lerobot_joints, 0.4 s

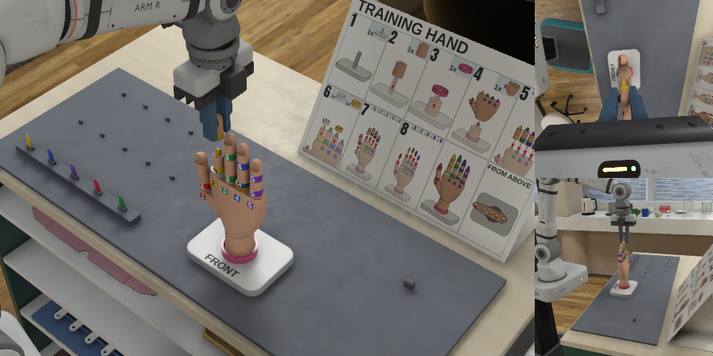R joints -12 7 102 0 71 89, 498 95 1138, 0 0 -100, 97 23 0, 17. Torso joints 486. Camera -10 -684 1906, 44 58 -68, 79 -61 0
{"j1.pos": -12.1, "j2.pos": 7.0, "j3.pos": 102.3, "j4.pos": 0.3, "j5.pos": 70.7, "j6.pos": 88.8, "grip.pos": 15, "t1.pos": 486.2}

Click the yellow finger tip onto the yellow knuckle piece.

{"j1.pos": -12.2, "j2.pos": 7.8, "j3.pos": 104.5, "j4.pos": 0.3, "j5.pos": 67.7, "j6.pos": 88.8, "grip.pos": 0, "t1.pos": 486.2}
